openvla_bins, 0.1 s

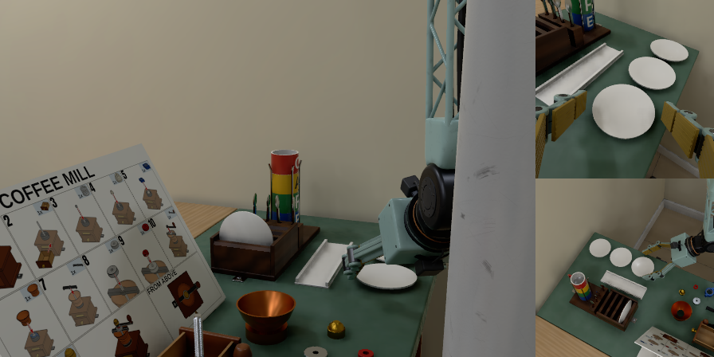R 218 158 1060, -8 40 91, 99 -3 10, 126. Base. Camera 454, -1 -97 -25

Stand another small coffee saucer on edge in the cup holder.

128 129 128 128 128 128 183 128 128 128
